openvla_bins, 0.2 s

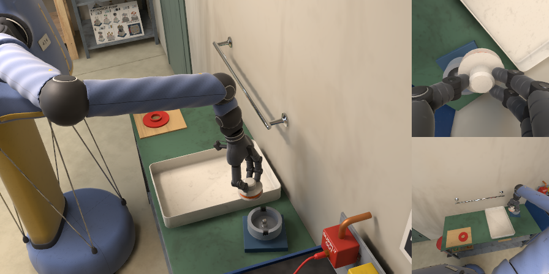R 139 143 1523, 28 78 56, 50 -62 61, 31, tips 0 -27 177, 15 27 178, -15 25 178. Base. Camera 1281, -7 -77 -64

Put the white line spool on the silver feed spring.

147 152 106 129 137 141 26 128 128 128 128 128 128 128 128 128 128 128 128
